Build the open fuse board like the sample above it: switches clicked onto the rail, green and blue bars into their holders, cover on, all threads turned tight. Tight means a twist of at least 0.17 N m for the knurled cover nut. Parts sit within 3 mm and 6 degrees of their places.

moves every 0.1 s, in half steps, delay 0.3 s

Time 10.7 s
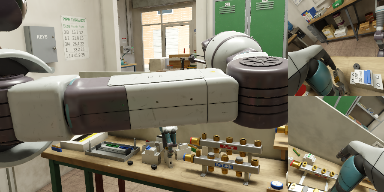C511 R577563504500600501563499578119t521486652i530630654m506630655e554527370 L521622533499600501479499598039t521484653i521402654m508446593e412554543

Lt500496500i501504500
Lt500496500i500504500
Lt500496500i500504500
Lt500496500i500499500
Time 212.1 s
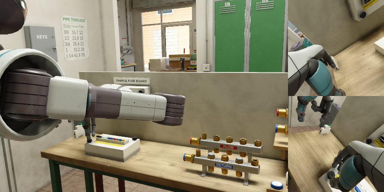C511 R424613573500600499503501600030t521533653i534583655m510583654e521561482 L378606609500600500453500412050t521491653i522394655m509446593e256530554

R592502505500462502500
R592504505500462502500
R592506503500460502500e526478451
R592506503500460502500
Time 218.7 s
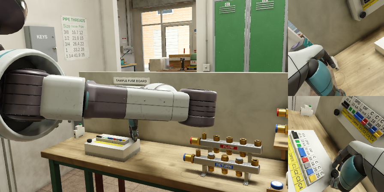C511 R481618575499600499488501599030t521532653i533583655m509583654e539553449 L378606609500600500453500412050t521491653i522394655m509446593e256530554

Rt500510500i500491500m500491500
Rt501508498i500498499m500498499
Rt502520493i499494497m500494496
Rt504534485i498487494m499488493
R500498502t504536484i498485494m499486493
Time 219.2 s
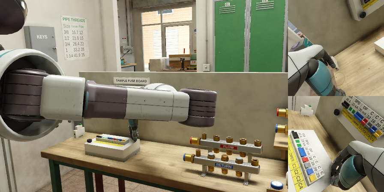C511 R481617575499600499488501599017t521538654i533575655m509576654e539553449 L378606609500600500453500412050t521491653i522394655m509446593e256530554

Rt504537484i497483494m499485494
Ri497482494
hold
hold
hold
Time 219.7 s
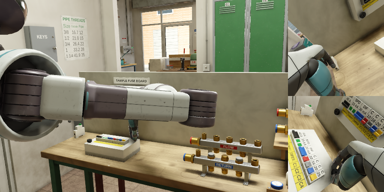C511 R481618574499600499488501599013t522541652i533575654m508574653e540553449 L378606609500600500453500412050t521491653i522394655m509446593e256530554

hold
R500498504502502498500
R500498504500510498500e500494504
R500498504500520500500
R500498504500530500500
R500498504500538500500
R500496504500544498500
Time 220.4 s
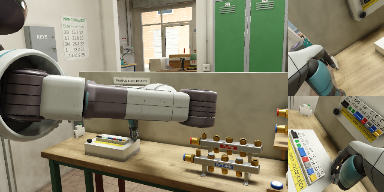C511 R481618574499600500490500600013t522541652i534574654m508574653e539553449 L378606609500600500453500412050t521491653i522394655m509446593e256530554

R502496504500544498500
R502496504500544498500e489506526
R502496504500544498500t510534485i497486494
R504496504500544498500
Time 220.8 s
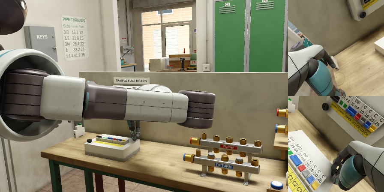C511 R481618574499600499518501598011t518542652i534573653m508574653e538555451 L378606609500600500453500412050t521491653i522394655m509446593e256530554

R504496502500544498500t513532487i497489495
R506496502500546498500e483506535
R506496502500546498500t516531488
R506496500500540498500
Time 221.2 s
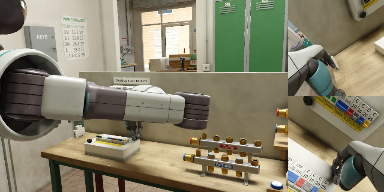C511 R481618575498600499546501589010t513543651i534571653m508575653e536557457 L378606609500600500453500412050t521491653i522394655m509446593e256530554

R506496500500530500500t518532487
R506496500500518500500
Rt519531487m499484492
hold
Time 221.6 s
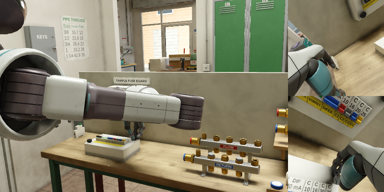C511 R481618575499600500568501573010t513543651i534570653m508576653e532560463 L378606609500600500453500412050t521491653i522394655m509446593e256529554

R506496500500504498500t519531487m499483492
hold
Rt519533487i496487495
Rt515525491i497490496m500487494
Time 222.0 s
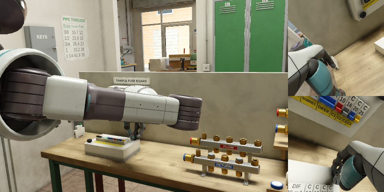C511 R481618575498600500575501567010t514543651i534571653m508576653e531560465 L378606609500600500453500412050t521491653i522394655m509446593e256529554

Rt505509498i499497499m500495498
Rt499500500i501500500m499500500
Rt500499500m499500500
Ri500501500m500501500
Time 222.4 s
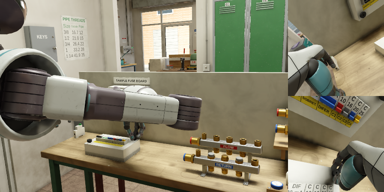C511 R481618575499600499575501566011t515543651i534572653m508576653e531560465 L378606609500600500453500412050t521491653i522394655m509446593e256529554

Rt501500500i499501500
R504500498t501499500i499503500m500503500
Rt503494500i499508500m500506500
Rt506492500i499510500
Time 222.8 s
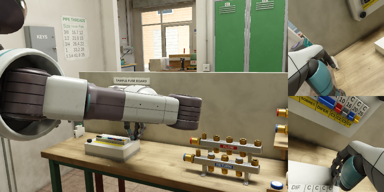C511 R481617575499600500575501566015t513540652i535573653m508577654e531560465 L378606609500600500453500412050t521491653i522394655m509446593e256529554

Rt507494501i499509501m501503501
Rt504498501i500503501
Rt502500501
hold
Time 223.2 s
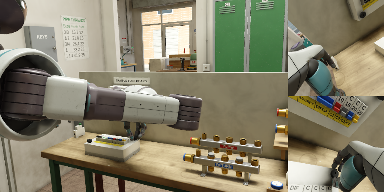C511 R482617575499600500576501565026t516535652i534580653m508582654e531560465 L379606609500600500453500412050t521491653i522394655m509446593e256529554

hold
R500480500t501498501i500502500m500502500
R498458494t501493500i500505500m500506499e508476500
R487448468500496500500t501491500i500509500m500509500e516470486
R476452439500490500500t500489500i500510500m500511500e523476465
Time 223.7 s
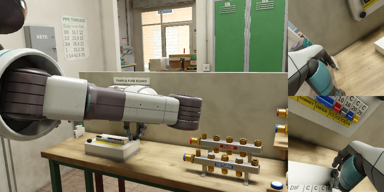C511 R482617575499600500576501565030t521533653i534583654m509583655e531560465 L378606609500600500453500412050t521491653i522394655m509446593e256529554

R473456415500484500500t500489500i500511500m500511500e528480447
R475458405498480500500t500489500i500511500m500511500e532478435
R477460401498476502500t500492500i500508500e532476425
R477462403498472502500e531474419
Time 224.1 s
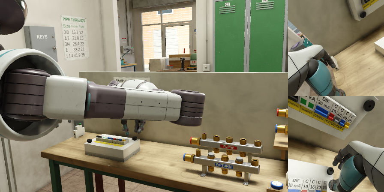C511 R480610571499600500574501567044t522526653i534590654m509590654e534556462 L378606609500600499453500412050t521491653i522394655m509446593e256530554

R481468407498470500500e529478417
R483472414498472500500e524478421
R488480432498478502500
R493484454498484502500
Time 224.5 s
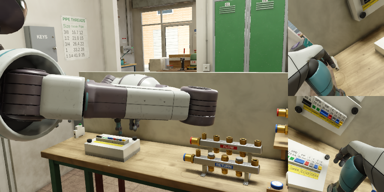C511 R473600548499600500561500579069t521513653i534602654m509603654e541551446 L378606609500600500453500412050t521491653i522394655m509446593e256529554

R497494476
hold
R500500500
hold
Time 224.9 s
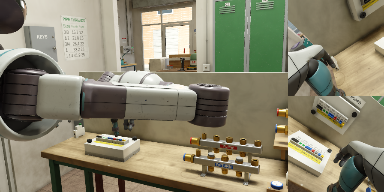C511 R471595533499600500547501588069t521513653i534603654m509603654e544547432 L378606609500600500453500412050t521491653i522394655m509446593e256529554

hold
R500500500
hold
hold
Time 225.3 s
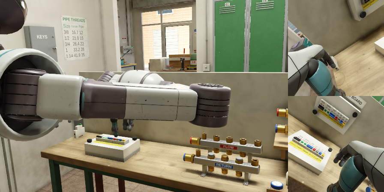C511 R470595532499600499546501589069t521513653i534603654m509603654e544547431 L378606609500600500453500412050t521491653i522394655m509446593e256529554

hold
hold
hold
hold
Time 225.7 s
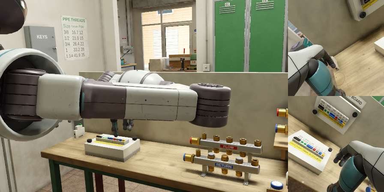C511 R470595532499600499546501589069t521513653i534603654m509603654e544547432 L378606609500600500453500412050t521491653i522394655m509446593e256529554

hold
hold
hold
hold
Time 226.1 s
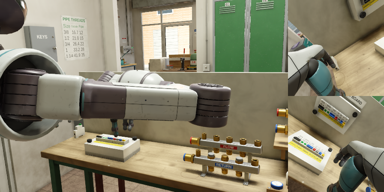C511 R470595532499600499546501589069t521513653i534603654m509603654e544547432 L378606609500600500453500412050t521491653i522394655m509446593e256529554

done
